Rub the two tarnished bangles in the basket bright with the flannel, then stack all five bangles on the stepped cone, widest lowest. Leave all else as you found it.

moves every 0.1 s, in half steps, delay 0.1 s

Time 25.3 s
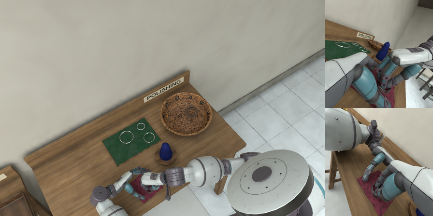C555 R468900403490599504407490536002t521548652i530570654m506570654e604881425 L461901404584553492484510402119t524510652i530370654m506369654e473888293

R490504412i500503501m500504502e469522461
R495504472t500493502e492506490
R507504568t500492502e527482532
R503504528i500503501e510494509 Lm496502500
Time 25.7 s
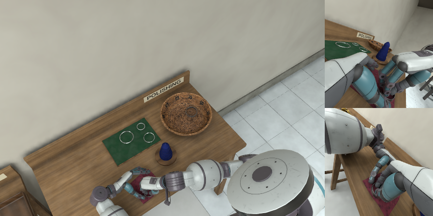C555 R467900395490599504407490535002t521548652i530570654m506570654e601883422 L461901404584553492484511402118t524508652i530370654m505369654e473888293

R494506436t500492502i501504501m499504502e476520465
R495506474m499505502e493508488
R504506563t501491502e525482532
R502508523e508494510 Lm496501501
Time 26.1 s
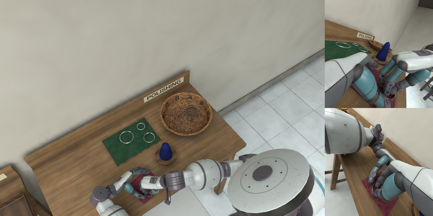C555 R467899398490599504407489536004t521546653i530571654m506570654e603882425 L461901404584553492484511402116t524505652i530370654m505369654e473888293

R494508436t501491502
R498506477t501490502m499506502 Lm496500501
R506506564i500505501
R500508523m499507503 Lt494500500
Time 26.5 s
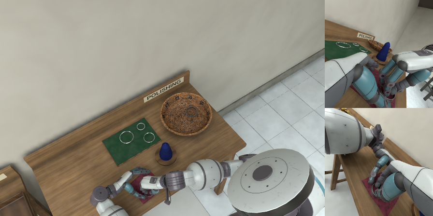C555 R467899396490599504407489535004t521546653i530571654m506570654e601883422 L461901404584553493485511402116t524506652i530370654m506370655e473888293

R492506436500500500500t501489502e475518468
R496506476e494504492
R506506564t501488503m500508503e526480534 Lt494498500
R502506523i501505501e510494509 Lm496501500
